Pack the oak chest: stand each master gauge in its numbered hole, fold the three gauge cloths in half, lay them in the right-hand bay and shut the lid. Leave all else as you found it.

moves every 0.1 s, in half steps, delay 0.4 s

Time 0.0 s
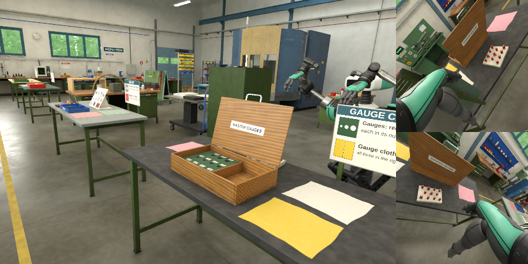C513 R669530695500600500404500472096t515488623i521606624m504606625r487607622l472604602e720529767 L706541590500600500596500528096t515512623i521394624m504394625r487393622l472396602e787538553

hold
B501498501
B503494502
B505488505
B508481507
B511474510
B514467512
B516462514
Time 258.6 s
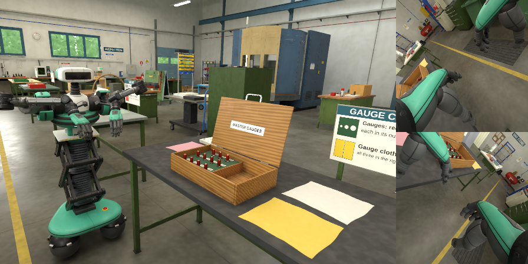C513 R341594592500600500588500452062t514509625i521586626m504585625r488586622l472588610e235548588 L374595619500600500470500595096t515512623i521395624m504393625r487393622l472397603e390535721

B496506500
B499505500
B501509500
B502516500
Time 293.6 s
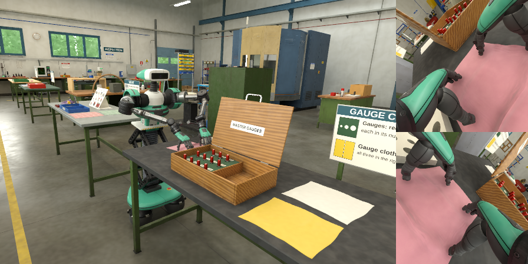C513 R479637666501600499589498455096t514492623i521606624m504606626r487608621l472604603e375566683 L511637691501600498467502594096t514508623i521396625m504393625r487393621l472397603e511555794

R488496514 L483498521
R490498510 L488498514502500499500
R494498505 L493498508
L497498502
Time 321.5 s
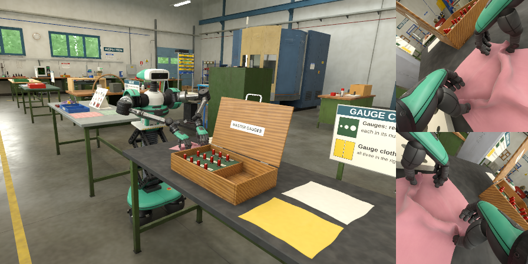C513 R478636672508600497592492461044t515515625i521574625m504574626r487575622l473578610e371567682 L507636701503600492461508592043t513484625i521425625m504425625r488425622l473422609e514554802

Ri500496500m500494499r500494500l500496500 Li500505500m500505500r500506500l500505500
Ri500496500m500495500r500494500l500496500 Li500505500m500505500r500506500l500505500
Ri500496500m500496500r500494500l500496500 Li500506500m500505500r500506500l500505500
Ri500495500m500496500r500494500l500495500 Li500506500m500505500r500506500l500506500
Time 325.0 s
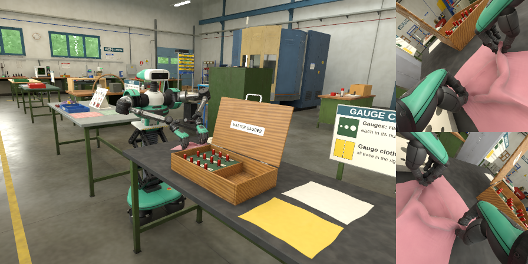C513 R479633671508600497592491461000t516532624i521546624m506544624r487547622l473549609e370565682 L507633700503600492461509592000t514464623i521458623m506455625r487453622l472451610e514552803

R498480501t502526490 L500480500
R499478498 L500478500
R500478500 L500478500
R500478500 L498478501
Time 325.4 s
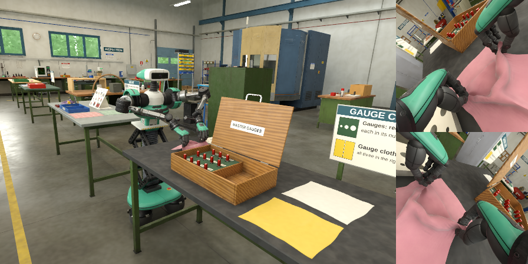C513 R479628671508600497592491461000t516532624i521546624m506544624r487547622l473549609e370563682 L507629700503600492461509592000t514464623i521458623m506455625r487453622l472451610e514549803

R501482502 L500482500
R500488500 L500486500
R498494501
hold
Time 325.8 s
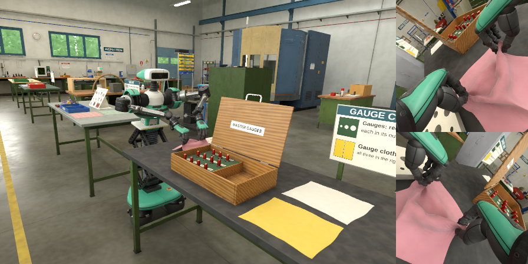C513 R478625671508600497592491461000t516532624i521546624m506544624r487547622l473549609e369561682 L507625700503600492461509592000t514464623i521458623m506455625r487453622l472451610e514547804

R500498500
hold
hold
hold
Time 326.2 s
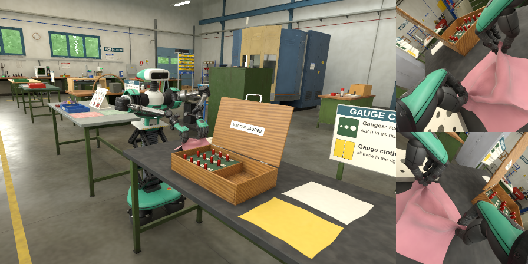C513 R478622671508600497592491461000t516532624i521546624m506544624r487547622l473549609e369560682 L507622700503600492461509592000t514464623i521458623m506455625r487453622l472451610e514546805

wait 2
L500498500
hold
R498498501 L500496500
R498490501 L500490500
R500480500 L501480502
R499464498 L500464503
R498452497 L500452503e495474509
R496444498 L500444503
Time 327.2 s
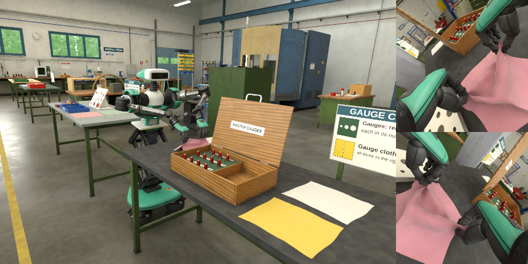C513 R478622671508600497592491461000t516532624i521546624m506544624r487547622l473549609e369560682 L507622700503600492461509592000t514464623i521458623m506455625r487453622l472451610e514546805

R496444498 L500444503
R498442497 L502442503
R499442498 L502442503
R499444498 L502442503
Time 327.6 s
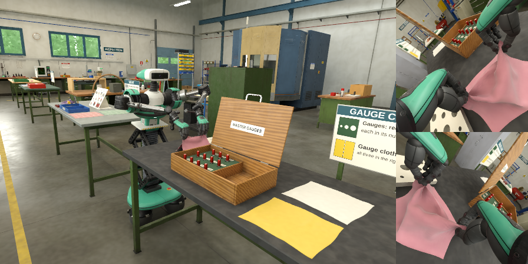C513 R478614670508600497592491461000t516532624i521546624m506544624r487547622l473549609e368558682 L507614700503600492461509592000t514464623i521458623m506455625r487453622l472451610e513543807

R497442500e498474504 L501444502e493476511
R496444498e496470505 L502444503
R496442498e501476504 L502444503
R496446498 L502446503
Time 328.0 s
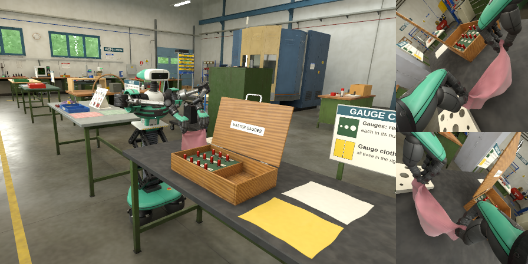C513 R478604670508600497592491461000t516532624i521546624m506544624r487547622l473549609e367554682 L508604701504600492461509592000t514464623i521458623m506455625r487453622l472451610e513539809

R499450498 L501448502
R499464498 L501462502
R499476498 L501476502
hold
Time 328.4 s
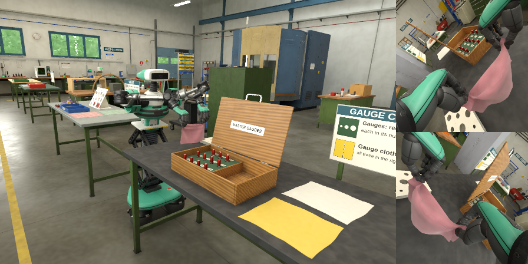C513 R477591670508600497592491461000t516532624i521546624m506544624r487547622l473549609e366549683 L508592701503600492461509592000t514464623i521458623m506455625r487453622l472451610e511535812

hold
L500500500
hold
hold
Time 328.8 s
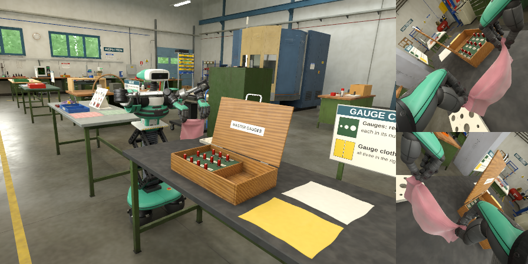C513 R477584669508600497592491461000t516532624i521546624m506544624r487547622l473549609e366547684 L508585702503600492461509592000t514464623i521458623m506455625r487453622l472451610e511533813

hold
hold
hold
hold
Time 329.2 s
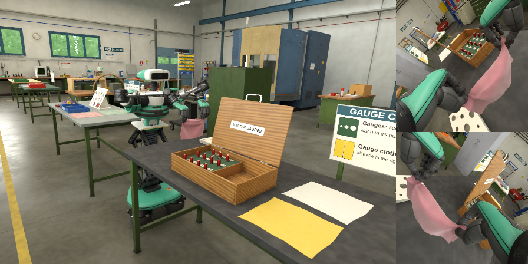C513 R477584669508600497592491461000t516532624i521546624m506544624r487547622l473549609e366547684 L509585702503600492461509592000t514464623i521458623m506454625r487453622l472451610e511533813

hold
hold
hold
hold
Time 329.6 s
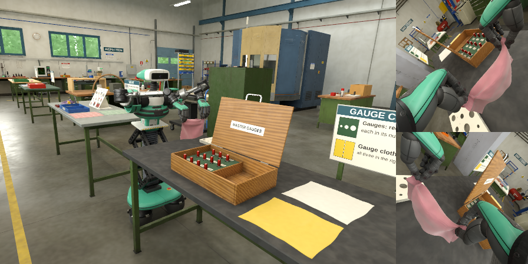C513 R477584669508600497592491461000t516532624i521546624m506544624r487547622l473549609e366547684 L509585702503600492461509592000t514464623i521458623m506454625r487453622l472451610e511533813

hold
hold
hold
hold
hold
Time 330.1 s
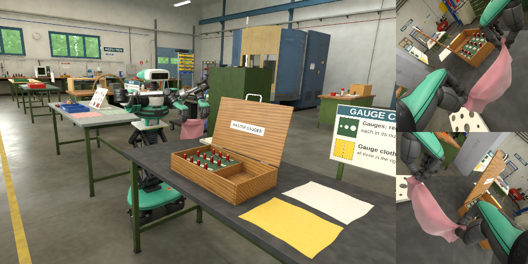C513 R477584669508600497592491461000t516532624i521546624m506544624r487547622l473549609e366547684 L509585702503600492461509592000t514464623i521458623m506454625r487453622l472451610e511533813

R498498504498502501500 L503498500502504499500
R496496508498504501500 L504496499502508499500
R495492516500510500500 L509492498502514499500
R492490522501514502500 L513490497504520499500
R491488525500516503500 L515488496506524498500m499507496e502506496
R491488527500518503500 L515488496505526496500e502506493
R492488529501518502500 L514486495503526498500e503508490
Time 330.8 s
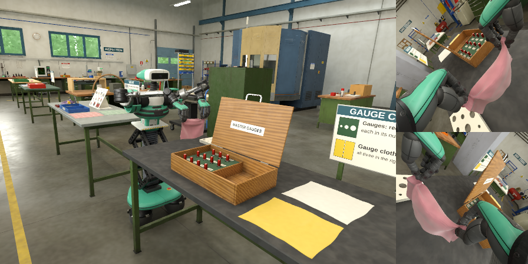C513 R477584670508600496591491460000t516532624i521546624m506544624r487547622l473549609e366546684 L509584701504600492463508593000t514464623i521458623m506454625r487453622l472451610e511534812

R493486531501518502500 L514488495503526498500t504478491
R493490531502518503500 L512490493505524496500
R496488531502518503500 L512488493504524495500
R496488531501518502500 L511488494504526495500
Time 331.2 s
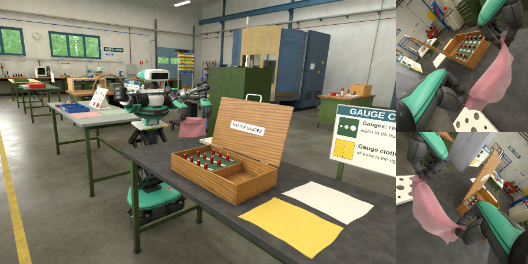C513 R475582674507600496587492452000t516532624i521546624m506544624r487547622l473549609e366543685 L511583701504600495476506597000t514463623i521457623m504455625r487453622l472451610e511535812

R496488531500516503500 L509488493502526496500
R496488531501516502500 L509486493503526498500
R498488530502518503500 L508488491504526495500
R499488531502518503500 L507488492504524495500
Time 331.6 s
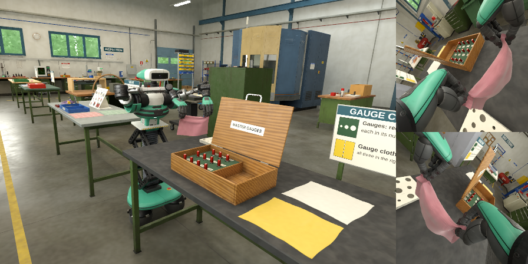C513 R474580680505600496580494441000t516532624i521546624m506544624r487547622l473549609e368540686 L514580699505600497493504600000t514462622i521457623m503454625r487453622l472451610e512538809

R500488533501518502500 L507488492504524495500
R500488533501518502500 L507488492502526496500
R502488532501518502500 L504488492501526494500
R503488530501518502500 L504488492501526494500
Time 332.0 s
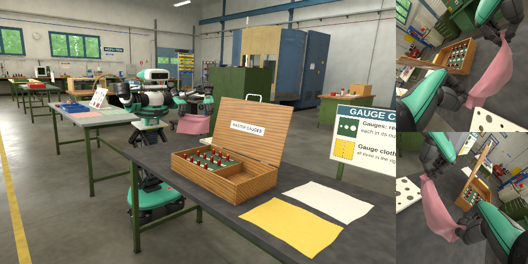C513 R473578687503600497571496430000t516532624i521546624m506544624r487547622l473549609e371536688 L517578698508600498514501599000t514462622i521457623m503454625r487453622l472451610e512540805

R503488530501518502500 L504488492504524495500e486498473
R502488532502516503500e524480517 L501488492504524495500e485496471
R505488532504516502500 L499488493501526494500e488498471
R506488531503518500500 L499486493501526494500
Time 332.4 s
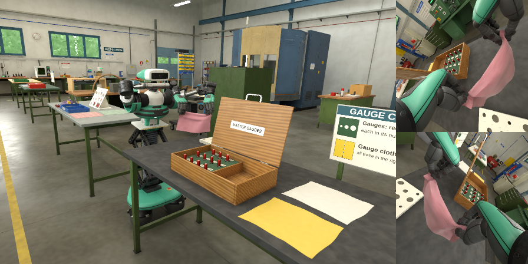C513 R473575693502600497562497421000t516532624i521547624m506544624r487547622l473549609e375533690 L518575696511599498532499595000t514462622i521456623m503454625r487453622l472451610e511542800

R505490529501516502500 L501490494501522494500
R504492522501512502500 L498492494501516494500
R503494513500508500500 L499494496500510497500
R501498507500504500500 L500496497500506500500
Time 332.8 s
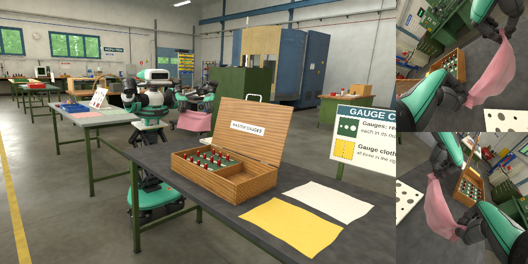C513 R474573699500600499553499415000t516532624i521547624m506544624r487547622l473549609e380529694 L518573694514599498546496589000t514462622i521456623m503454625r487453622l472451610e508541795

hold
hold
hold
hold
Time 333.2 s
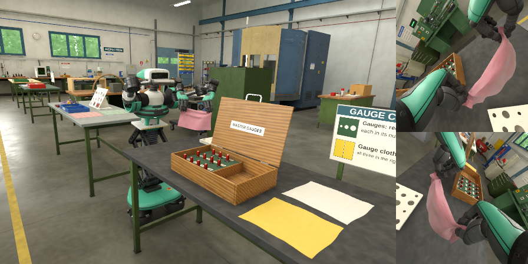C513 R475571704500600500543500410000t516532624i521547625m506544624r487547622l473549609e385527697 L518571693517598496558494581000t514462622i521456623m503454625r487453622l472451610e506542791

L500500500
hold
hold
hold
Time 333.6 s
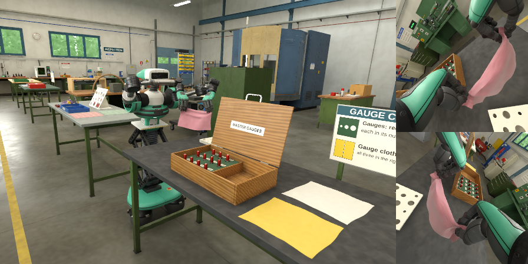C513 R475571704500600500543500410000t516532624i521547625m506544624r487547622l473549609e385527697 L518571693516599495559494580000t514462622i521456623m503454625r487453622l472451610e506542790

hold
hold
hold
hold
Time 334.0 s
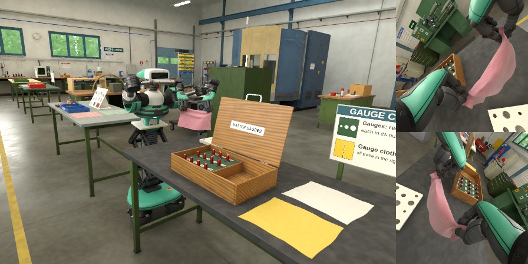C513 R475571704500600500543500410000t516532624i521547625m506544624r487547622l473549609e385527697 L518571693516599496559494580000t514462622i521456623m503454625r487453622l472451610e506542790

hold
hold
hold
hold
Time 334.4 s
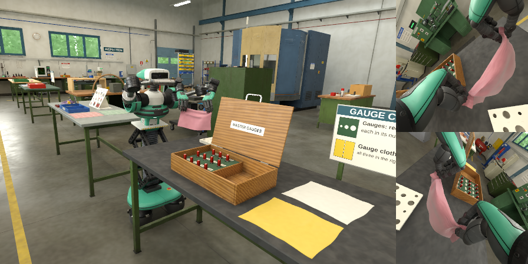C513 R475571704500600500543500410000t516532624i521547625m506544624r487547622l473549609e385527697 L518571693516599496559494580000t514462622i521456623m503454625r487453622l472451610e506542790

hold
B500498500
B499493500
R497498500 B498487500
B498480500
B497474499
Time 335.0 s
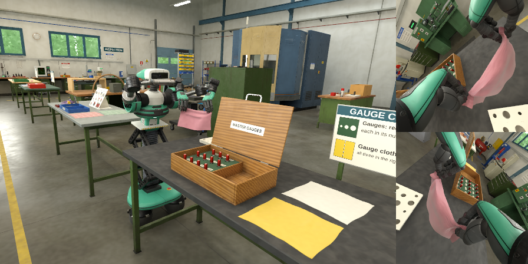C513 R475571704500600500543500410000t516532624i521547625m506544624r487547622l473549609e385527697 L518571693516599496559494580000t514462622i521456623m503454625r487453622l472451610e506542790

B497468499
B496463500
B495457500
B494453500
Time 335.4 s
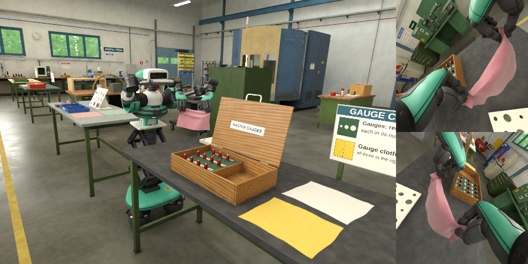C513 R472571702500600500543500410000t516533624i521547625m506544624r487547622l473549609e381527694 L515571691516599495559494580000t514462622i521456623m503454625r487453622l472451610e502542788

B494449499
B494445499
B493441499
B493438499
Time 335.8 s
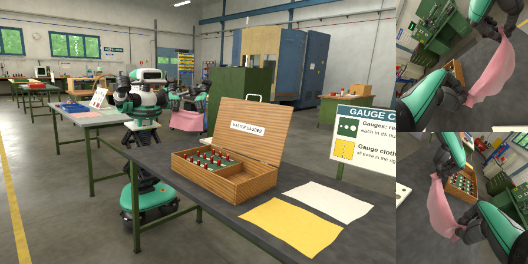C513 R461571695500600500543500410000t516533624i521547625m506544624r487547622l473549609e369527686 L504571683516599495559494580000t514462622i521456623m503454625r487453622l472451610e490542779

B493436499
B493434499
B492433499
B492432499
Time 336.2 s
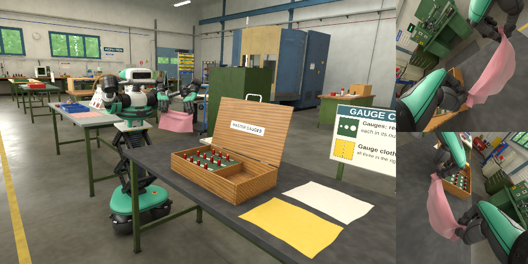C513 R441571681500600500542500409000t516533624i521547625m506544624r487547622l473549609e350527674 L483571670516599495559494580000t514462622i521456623m503454625r487453622l472451610e471542767

B492433499
B493433499
B493435499
B493436499
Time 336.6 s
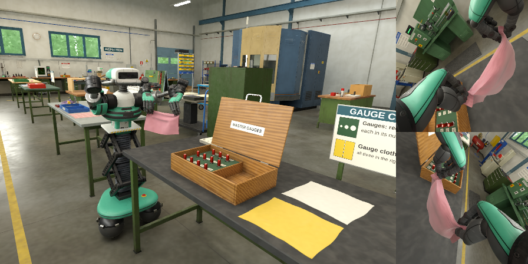C513 R421571668500600500542500409000t516533624i521547625m506544624r487547622l473549609e327527659 L463571656516599495560494580000t514462622i521456623m503454625r487453622l472451610e448542752

B493439499
B493441500
B494445500
B494449499
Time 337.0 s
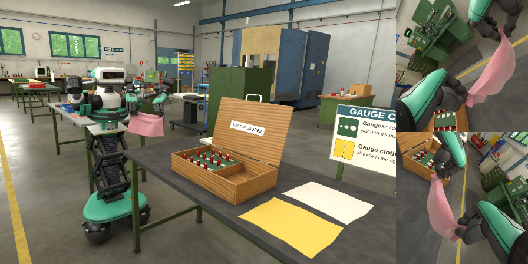C513 R397571653500600500542500409000t516533624i521547625m506544624r487547622l473549609e304527644 L440571641516599495560494580000t514462622i521456623m503454625r487453622l472451610e425542736

B495454499
B495459499
B496464500
B497469500
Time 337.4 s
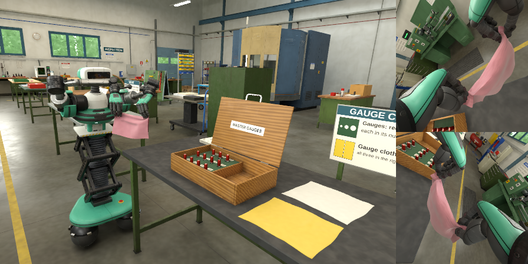C513 R373571637500600500542500409000t516533624i521547625m506544624r487547622l473549609e283527631 L416571626516599495560494580000t514462622i521456623m503454625r487453622l472451610e405542723

B498475500
B498481499
B498487499
hold
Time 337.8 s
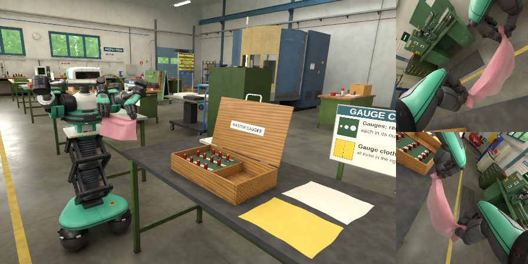C513 R359571628500600500542500409000t516533624i521547625m506544624r487547622l473549609e268527622 L401571616516599495560494580000t514462622i521456623m503454625r487453622l472451610e390542713

B501496501
B506494501
B512487501
B517481501
